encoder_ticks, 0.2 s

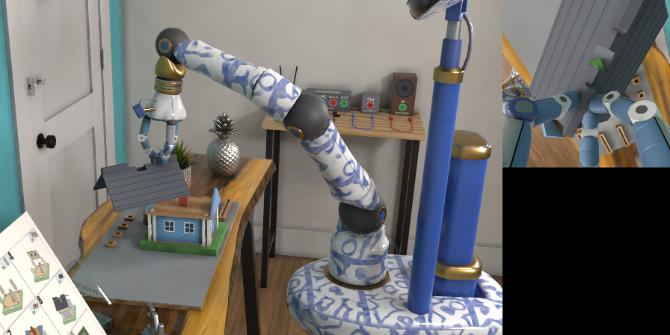R joints -51 38 -89 68 46 102 39, 531 55 249, 11 7 -99, 48 -88 0, 5, tips 0 -15 146, 8 6 143, -2 6 144. Torso joints 522. Base. Camera 316 1500 753, 1 -94 -34, -100 -2 3
1465,2478,1036,2818,2572,3212,2493,5,0,-15,146,8,6,143,-2,6,144,522,0,0,2048

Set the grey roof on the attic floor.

1358,2458,908,2927,2525,3195,2592,28,0,13,128,-20,-11,118,26,-15,114,520,0,0,2048
